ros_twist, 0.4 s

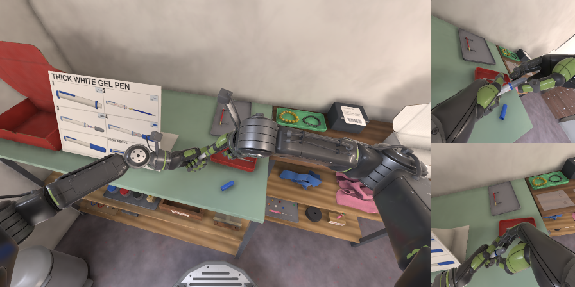R 433 9 155, 11 68 -72, 75 -53 -39, 19, tips 15 30 124, 23 64 126, 7 64 125, -10 40 66, -22 40 59. L 407 14 82, -46 -81 -35, -89 41 21, 0, tips 54 -100 78, 23 -46 56, 5 -44 53, -13 -42 46, -29 -42 44. Base. Head 0 49. Camera 100 1 569, 66 0 -76, 0 -100 0

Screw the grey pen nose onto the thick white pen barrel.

right_twist: {linear: {x: 0.000, y: 0.000, z: 0.000}, angular: {x: -0.22, y: -1.43, z: 1.50}}
right_gripper: {position: 0.019}
right_thumb: {thumb_x: 0.000, thumb_y: 0.000, thumb_z: 0.000}
right_index: {index_x: 0.000, index_y: 0.000, index_z: 0.000}
right_middle: {middle_x: 0.000, middle_y: 0.000, middle_z: 0.000}
right_ring: {ring_x: 0.000, ring_y: 0.000, ring_z: 0.000}
right_little: {little_x: 0.002, little_y: -0.003, little_z: 0.003}
left_twist: {linear: {x: 0.000, y: -0.001, z: 0.000}, angular: {x: 0.00, y: 0.00, z: 0.00}}
left_gripper: {position: 0.000}
left_thumb: {thumb_x: 0.000, thumb_y: 0.000, thumb_z: 0.000}
left_index: {index_x: 0.000, index_y: 0.000, index_z: 0.000}
left_middle: {middle_x: 0.000, middle_y: 0.000, middle_z: 0.000}
left_ring: {ring_x: 0.000, ring_y: 0.000, ring_z: 0.000}
left_little: {little_x: 0.000, little_y: 0.000, little_z: 0.000}
cmd_vel: {linear: {x: 0.000, y: 0.000}, angular: {z: 0.000}}
head: {pan: 0.00, tilt: 0.00}
